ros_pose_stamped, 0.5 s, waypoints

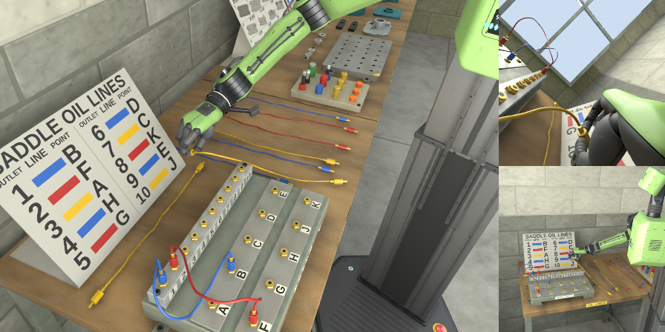R 451 -479 113, 54 -6 -84, 83 21 52, 2, tips 18 35 106, 18 58 107, 6 45 62, -10 43 56. Base. Camera 883 109 706, -56 -50 -65, -68 73 3
pose: {position: {x: 0.4513, y: -0.4788, z: 0.1129}, orientation: {x: 0.607, y: 0.742, z: 0.157, w: 0.237}}
gripper: {position: 0.0018}
thumb: {thumb_x: 0.0183, thumb_y: 0.0345, thumb_z: 0.1060}
index: {index_x: 0.0184, index_y: 0.0579, index_z: 0.1072}
middle: {middle_x: 0.0063, middle_y: 0.0448, middle_z: 0.0623}
ring: {ring_x: -0.0102, ring_y: 0.0435, ring_z: 0.0558}
base: {forward: 0.0000, left: 0.0000, turn_left: 0.000}

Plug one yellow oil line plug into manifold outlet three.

pose: {position: {x: 0.5303, y: -0.4043, z: 0.1363}, orientation: {x: 0.751, y: 0.569, z: 0.301, w: 0.147}}
gripper: {position: 0.0000}
thumb: {thumb_x: 0.0206, thumb_y: 0.0535, thumb_z: 0.0950}
index: {index_x: 0.0225, index_y: 0.0407, index_z: 0.0964}
middle: {middle_x: 0.0063, middle_y: 0.0442, middle_z: 0.0626}
ring: {ring_x: -0.0102, ring_y: 0.0430, ring_z: 0.0565}
base: {forward: 0.0001, left: 0.0000, turn_left: 0.000}
